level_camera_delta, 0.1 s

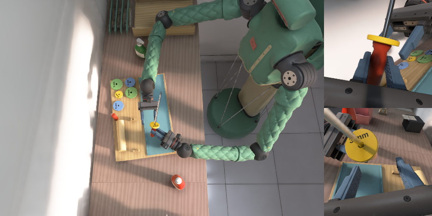R -147 1404 408, 3 39 -92, -92 -35 -18, 65. L -118 1408 360, -82 -21 53, 32 61 73, 27. Base. Camera 1607, -5 94 33, 100 5 0

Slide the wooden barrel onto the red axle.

R460520493519507502492 L500500499500500500473 B500500500
